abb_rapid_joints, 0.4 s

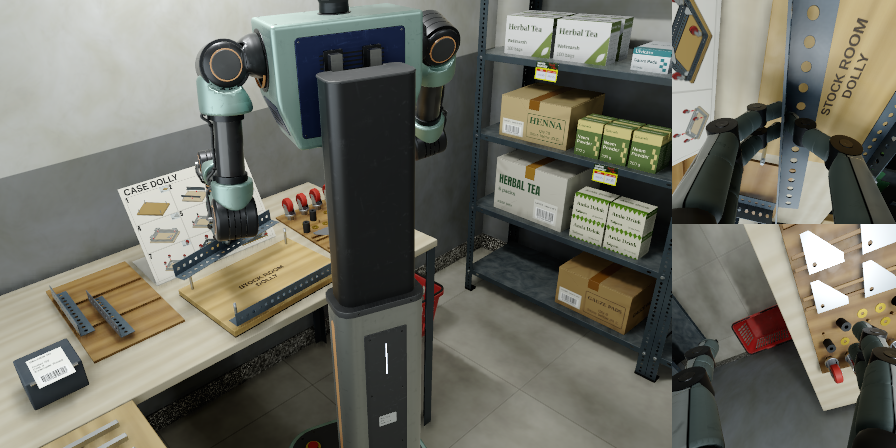R joints 20 10 90 10 -109 -90, 514 -302 221, 0 0 -100, 0 100 0, 126, tips 0 -75 146, 12 74 147, -12 74 147. L joints -12 5 111 5 -99 35, 352 258 135, 0 0 -100, -84 -54 0, 0, tips 0 6 145, 12 -6 146, -12 -6 146. Torso joints 917. Base. Camera -1098 413 895, 84 -28 -46, -35 -94 -6
T_ROB_R: MoveAbsJ [19.6,10.3,89.7,10.3,-109.3,-90.1], vmax, fine, tool0;
T_ROB_R: g_MoveTo 126.1;
T_ROB_R: Set_thumb [0.0,-74.9,145.6];
T_ROB_R: Set_index [11.5,73.7,146.7];
T_ROB_R: Set_middle [-11.5,73.7,146.7];
T_ROB_L: MoveAbsJ [-11.9,5.0,111.3,4.9,-99.2,34.8], vmax, fine, tool0;
T_ROB_L: g_MoveTo 0.0;
T_ROB_L: Set_thumb [0.0,6.1,144.5];
T_ROB_L: Set_index [11.5,-6.2,146.0];
T_ROB_L: Set_middle [-11.5,-6.0,146.0];
Set_torso [917.4];
Set_base [0.0,0.0,0.0];

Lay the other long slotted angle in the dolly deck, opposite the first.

T_ROB_R: MoveAbsJ [19.6,10.5,89.8,10.5,-109.3,-90.0], vmax, fine, tool0;
T_ROB_R: Set_index [11.5,73.6,146.8];
T_ROB_R: Set_middle [-11.5,73.6,146.8];
T_ROB_L: MoveAbsJ [-10.2,0.4,108.8,0.4,-98.2,23.6], vmax, fine, tool0;
T_ROB_L: Set_thumb [0.0,-15.1,132.1];
T_ROB_L: Set_index [11.5,10.4,137.3];
T_ROB_L: Set_middle [-11.5,10.6,137.4];
Set_base [0.0,0.1,0.0];
